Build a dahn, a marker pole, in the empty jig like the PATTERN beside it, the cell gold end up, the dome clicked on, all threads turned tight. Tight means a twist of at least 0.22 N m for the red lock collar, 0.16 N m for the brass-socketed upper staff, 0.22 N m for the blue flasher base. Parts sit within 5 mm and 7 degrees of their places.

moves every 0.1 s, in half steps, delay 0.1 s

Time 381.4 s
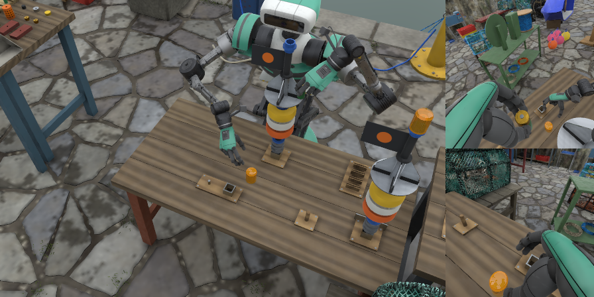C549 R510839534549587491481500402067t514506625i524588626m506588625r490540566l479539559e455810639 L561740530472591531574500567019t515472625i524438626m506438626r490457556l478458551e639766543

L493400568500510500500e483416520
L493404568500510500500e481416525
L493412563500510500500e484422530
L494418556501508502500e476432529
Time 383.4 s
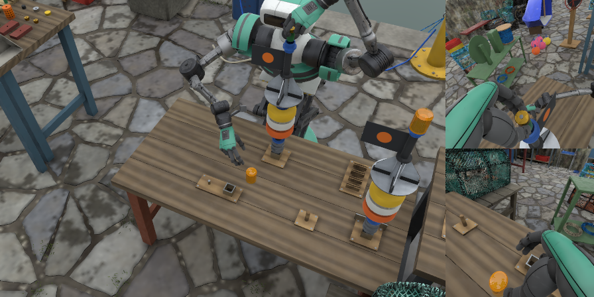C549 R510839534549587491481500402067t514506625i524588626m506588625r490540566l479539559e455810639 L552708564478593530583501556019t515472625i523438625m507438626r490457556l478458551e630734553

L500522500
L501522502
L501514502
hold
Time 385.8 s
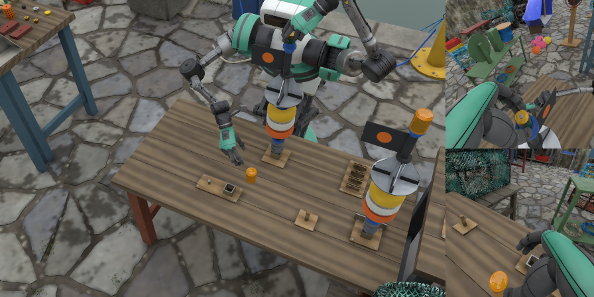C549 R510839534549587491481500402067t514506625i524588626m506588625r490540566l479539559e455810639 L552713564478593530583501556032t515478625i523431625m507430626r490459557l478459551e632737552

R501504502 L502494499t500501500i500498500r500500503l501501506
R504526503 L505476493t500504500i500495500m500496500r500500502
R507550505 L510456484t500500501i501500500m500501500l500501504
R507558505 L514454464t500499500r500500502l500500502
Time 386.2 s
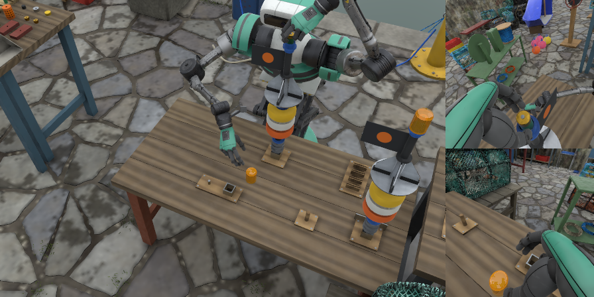C549 R511841534549587491481500402067t514506625i524588626m506588625r490540566l479539559e455811639 L552711563478593530583501556037t515480624i523427625m507427625r490460562l479460557e631736552

R505550506 L516466441i500503500r500500502l500500501e491482509
R502530504 L512498414r500500502e501504497
R501510502 L506532399r500500502e506526484
R502502499502500499500 L502554394e506540475
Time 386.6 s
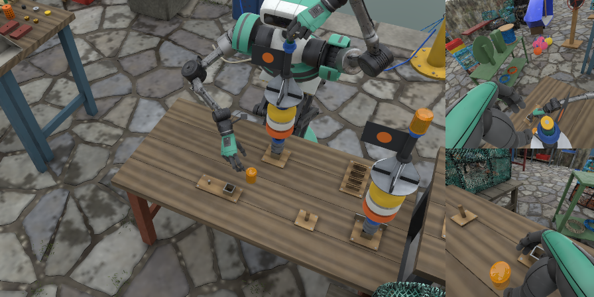C549 R512851535549587491481500402067t514506625i524588626m506588625r490540566l479539559e457815641 L555706548478593530583501556035t515479624i524428625m507428625r490460565l478461559e629735552

L496560397500502500500e504540476
R500498500 L494558410e504534480
L493556421
L494542438
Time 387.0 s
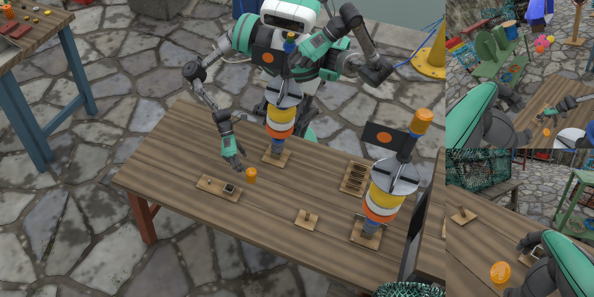C549 R512852535550586491481501402067t514506625i524588626m506588625r490540566l479539559e457815641 L555718529478593531583501555035t515478624i524429625m507428625r490460566l478461559e630742549

L495530458
L497516479
hold
hold
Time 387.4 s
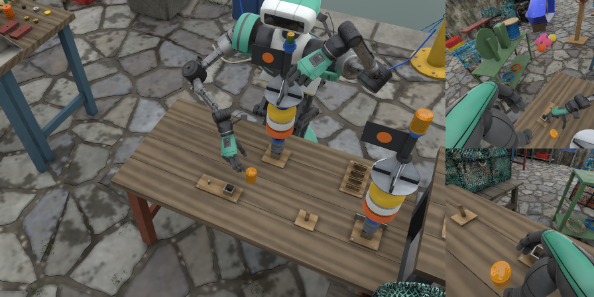C549 R512852535550586491481501402067t514506625i524588626m506588625r490540566l479539559e457815641 L554725519478593530583501556035t515478624i524429625m507428625r490460566l478461559e629745547

hold
hold
hold
R508516498
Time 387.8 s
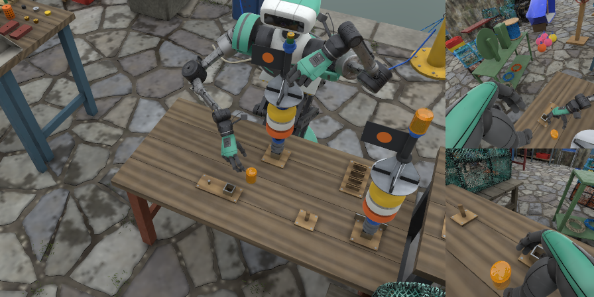C549 R512852535550586491481501402067t514506625i524588626m506588625r490540566l479539559e457815641 L554725519478593530583501556035t515478624i524429625m507428625r490460566l478461559e629745547

R515532495498500501500
R523544493
R525546492t501502500i500498500m500497500
R524542495t501504500i500496500m500495500
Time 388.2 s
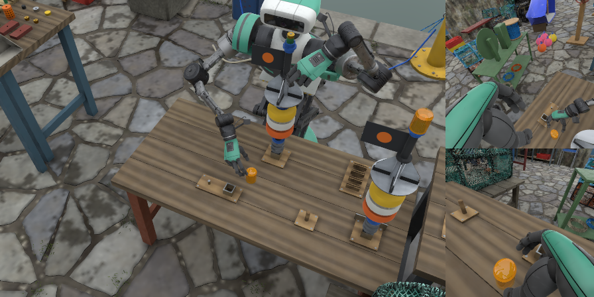C549 R516860534549586491482500402067t515506625i524588626m506588626r490540566l479539559e460819639 L554725519478593530583501556035t515478624i524429625m507428625r490460566l478461559e629745547

R521536497m500495500
R517530498t500504500i500496500m500495500
R513524498t500504500i500496500m500495500
R508512498t500504500i500496500m500495500
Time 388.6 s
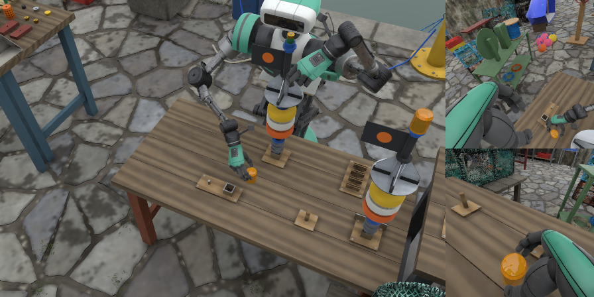C549 R520867533549586491481500402056t515511625i524583626m506581626r490540566l479539559e464822638 L554725519478593530583501556035t515478624i524429625m507428625r490460566l478461559e629745547

Rt500504500i500495500m500495500
Rt500504500i500495500m500495500
Rt500504500i500495500m500494500
Rt500504500i500494500m500494500
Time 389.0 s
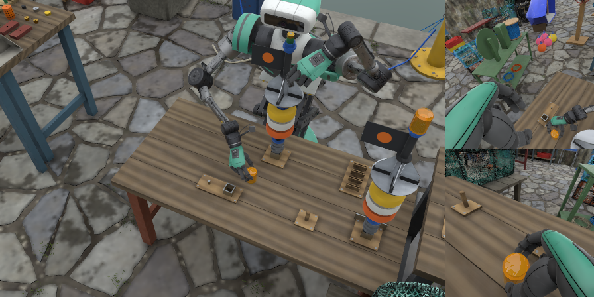C549 R520868533549586491481500402047t515515625i524577626m506576626r490540566l479539559e464823638 L554725519478593530583501556035t515478624i524429625m507428625r490460566l478461559e629745547

Rt500499500i500494500m500499500
Ri500497500
Rt500509499i499497499m500496498r500500499
Rt501518497i499495498m500492497r500500497l500500498
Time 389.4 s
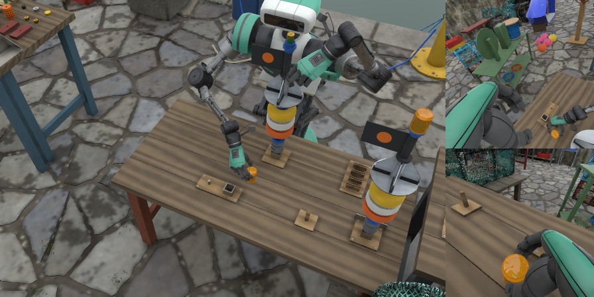C549 R520868533549586491481500402046t515513625i524573626m506574626r490540566l479539559e464823638 L554725519478593530583501556035t515478624i524429625m507428625r490460566l478461559e629745547

Rt501523496i499491498m500489497
Rr500500497l501500497
Rt501521496i499490498m499489497r500500497
Rl501501497
Rr500500497
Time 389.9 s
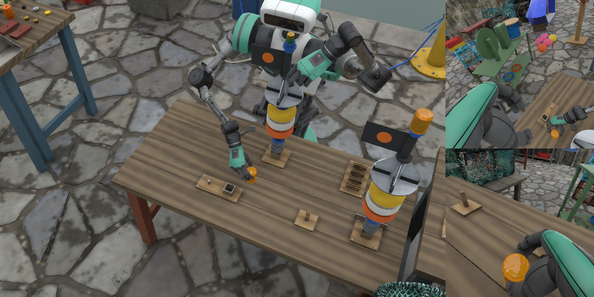C549 R520868533549586491481500402042t515516624i524573625m506573625r491540562l480539556e464823638 L554725519478593530583501556035t515478624i524429625m507428625r490460566l478461559e629745547

hold
Rm500489497r499500497l500500498
R500496500
R500476500e488488495
R499448503r500501498l500501498
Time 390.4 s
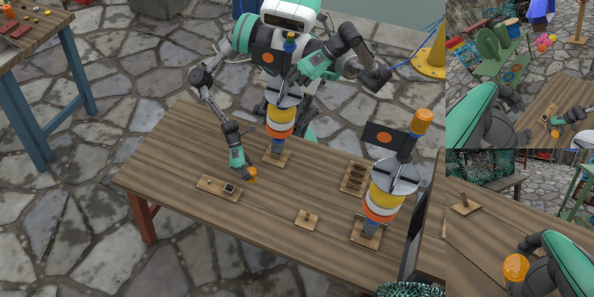C549 R520867533549586491481500402042t515516624i524573625m506573625r490540558l479540553e464823638 L554725519478593530583501556035t515478624i524429625m507428625r490460566l478461559e629745547

R496418511501498502500
R495396518
R493384521500496500500 L501498502
R493380521r500502500l500501499
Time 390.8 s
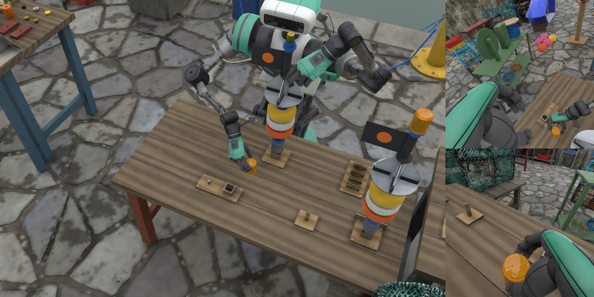C549 R519851535549587491482500402042t515516624i524573625m506573625r490541557l479541551e459817638 L554725519478593530583501556035t515478624i524429625m507428625r490460566l478461559e629746546

R494378519500494500500e474452493
R493378517502494499500e478448486
R494376514502494499500e482450482
R495376513500494500500
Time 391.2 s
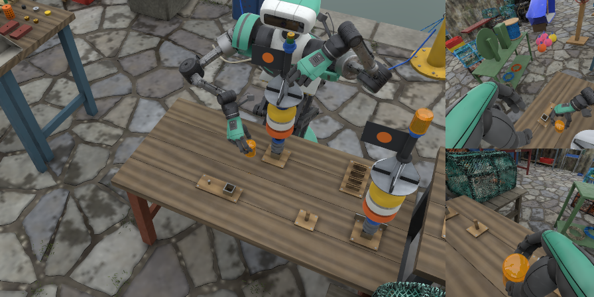C549 R518826539549587492485500401042t515516624i524573625m506573625r490542556l478542551e454807637 L554725519478593530583501556035t515478624i524429625m507428625r490460566l478461559e629745547

R496376511500492500500
R499376507502492499500
R501378506502494499500
R503378505500494500500
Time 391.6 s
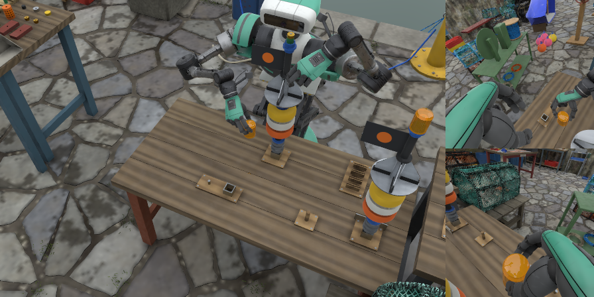C549 R517796542549587495490500400042t515516624i524573625m506573625r490542556l478542550e453795628 L554725519478593530583501556035t515478624i524429625m507428625r490460566l478461559e629745547

R505378506500492500500
R511376508500492500500e511434459
R514378511500494500500
R515380513500494500500
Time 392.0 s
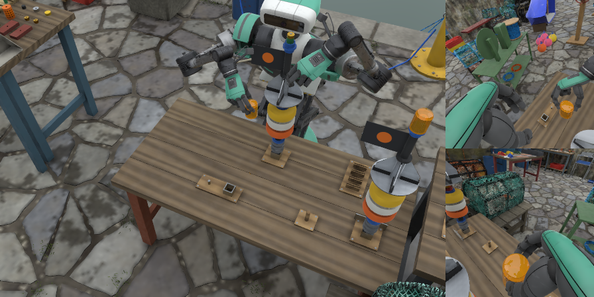C549 R518772543550587498495500400042t515516624i524573625m506573625r490543556l478542550e454784621 L554725519478593530583501556035t515478624i524429625m507428625r490460566l478461559e629745547

R520380517500492500500
R523380520500494500500
R525382523500494500500
R527384527500494500500
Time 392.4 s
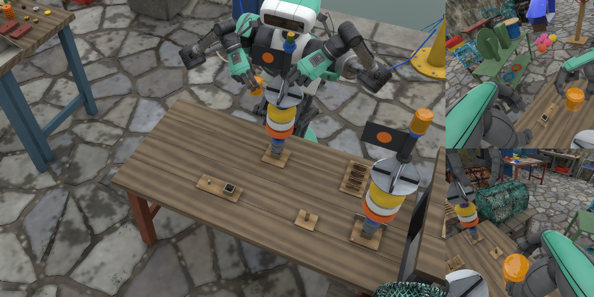C549 R523743547550587500500500400042t515516624i524573625m506573625r490543556l478542550e462764611 L554725519478593530583501556035t515478624i524429625m507428625r490460566l478461559e629745547

R528386531500494500500
R531386532
R533386535499496498500e546412504
R535390539499496498500e547410515
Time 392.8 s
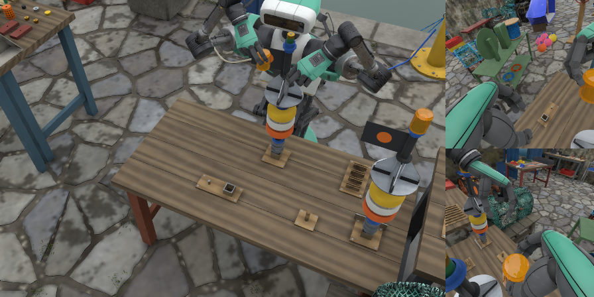C549 R528721553549587502503501400042t515516624i524573625m506573625r490543556l478542550e470750609 L554725519478593530583501556035t515478624i524429625m507428625r490460566l478461559e629745547

R533398540498496501500e548412525
R529408537498496501500e547416533
R523428529e539434534
R517450521e528452531
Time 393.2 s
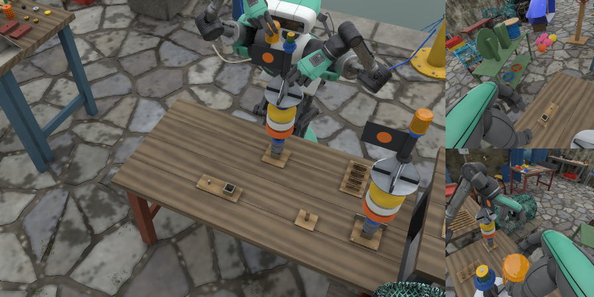C549 R536697562549587504507500400042t515516624i524573625m506573625r490543556l478542550e482728616 L554725519478593530583501556035t515478624i524429625m507428625r490460566l478461559e629745547

R507476510e514476515
Re504492505
R500498500
hold
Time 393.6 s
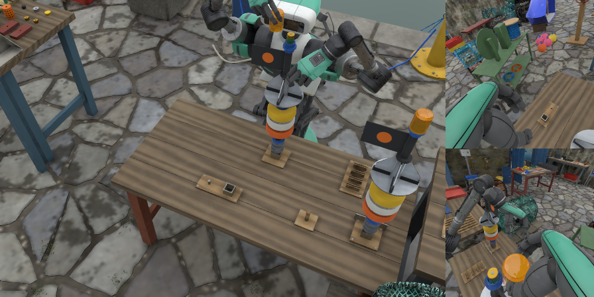C549 R537692564550587503507500400042t515516624i524573625m506573625r490543556l478542550e484725618 L554725519478593530583501556035t515478624i524429625m507428625r490460566l478461559e629746546

E501498
E507482
E517456
E526433
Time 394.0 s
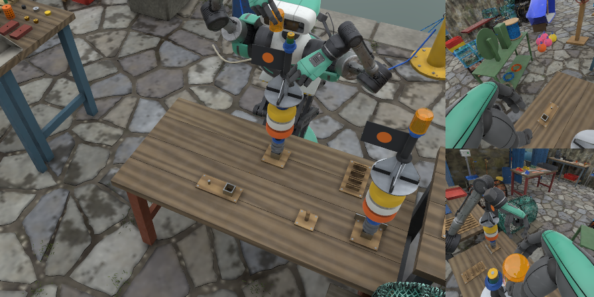C549 R537692564550587503507500400042t515516624i524573625m506573625r490543556l478542550e484725618 L554725519478593530583501556035t515478624i524429625m507428625r490460566l478461559e629746546

E528428
E521446
hold
hold
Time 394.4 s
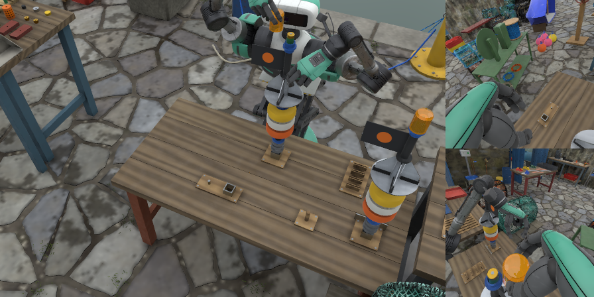C549 R537692564550587503507500400042t515516624i524573625m506573625r490543556l478542550e484725618 L554725519478593530583501556035t515478624i524429625m507428625r490460566l478461559e629746546

Rt500522496i499491499r499501499
hold
hold
hold
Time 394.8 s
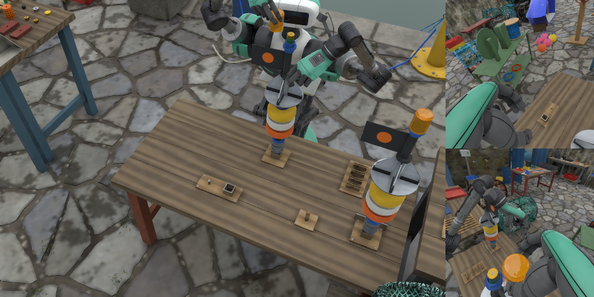C549 R537692564550587503507500400042t515516624i524573626m506573625r490543556l478542550e484725618 L554725519478593530583501556035t515478624i524429625m507428625r490460566l478461559e629746546

R520502502e501494504
R541506503e504490507
R553508505e511492501
R553512505501498502500e513498494
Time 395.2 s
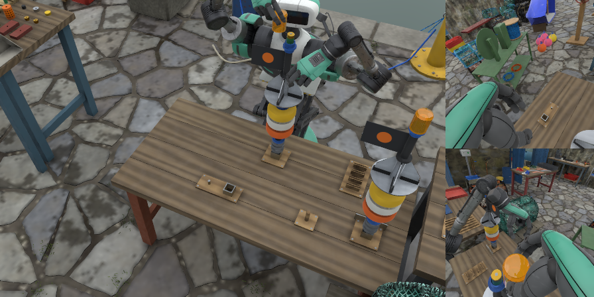C549 R541693564550587503507500400042t514516624i524573626m506573625r490543556l478542550e485724619 L553725519478593530583501556035t515478624i524429625m507428625r490460566l478461559e629745547

R543520502e502506493
R528532503
R513544502
R503546501
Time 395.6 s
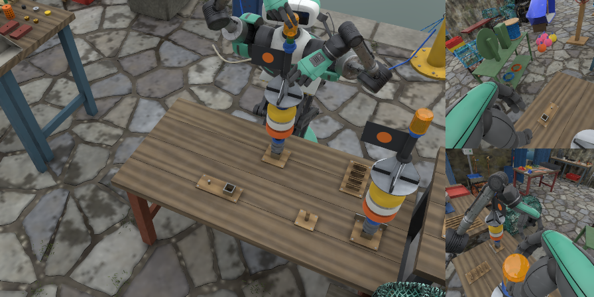C549 R551699565549587504508500400042t514516624i524573626m506573625r490543556l478542550e483726617 L554725519478593530583501556035t515478624i524429625m507428625r490460566l478461559e629745546

R498540501
R498532501
R501526502
R501524502
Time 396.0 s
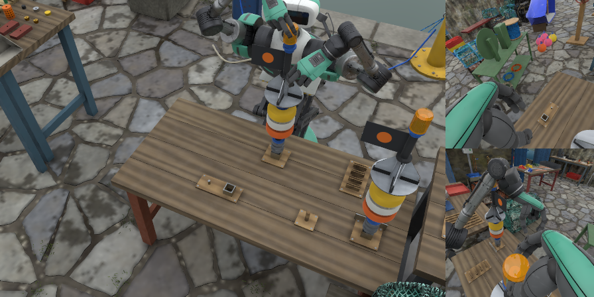C549 R551707564549587504508500400042t514516624i524573626m506573625r490543556l478542550e479730616 L554725519478593530583501556035t515478624i524429625m507428625r490460566l478461559e629745546

R500514500
R500504500t502521496
hold
hold
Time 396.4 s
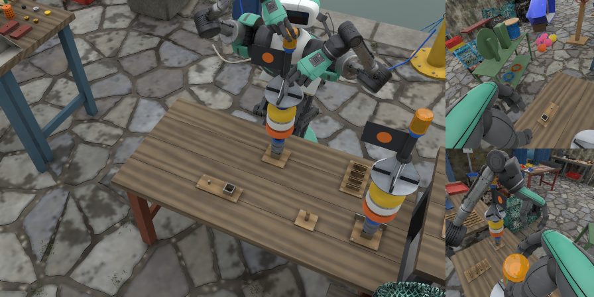C549 R551710564549587504508500400042t515516624i524573626m506573625r490543556l478542550e477732616 L554725519478593530583501556035t515478624i524429625m507428625r490460566l478461559e629745546

hold
hold
hold
hold
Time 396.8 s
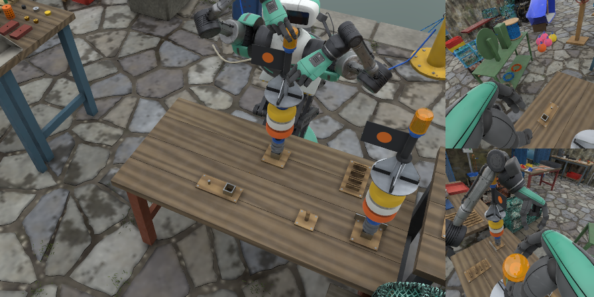C549 R551710564549587504508500400042t515516624i524573626m506573625r490543556l478542550e477732616 L554725519478593530583501556035t515478624i524429625m507428625r490460566l478461559e629745546

hold
hold
Rt502517497i499492498m500491497
Rt502515498i499493499m500492498
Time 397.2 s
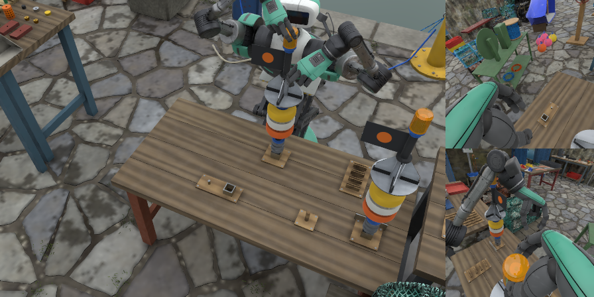C549 R551710564549587504508500400042t515516624i524573626m506573625r490543556l478542550e477732616 L554725519478593530583501556035t515478624i524429625m507428625r490460566l478461559e629745546

hold
hold
hold
hold
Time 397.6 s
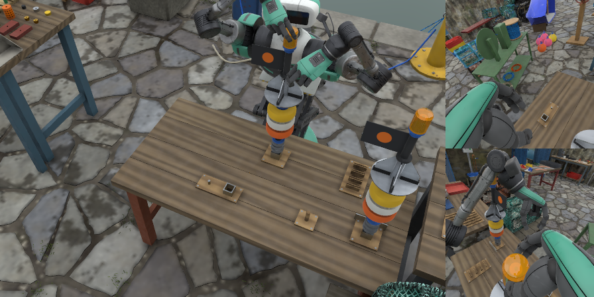C549 R551710564549587504508500400042t516516625i524573626m506573625r490543556l478542550e477732616 L554725519478593530583501556035t515478624i524429625m507428625r490460566l478461559e629745546

hold
hold
R500504500
R500510500
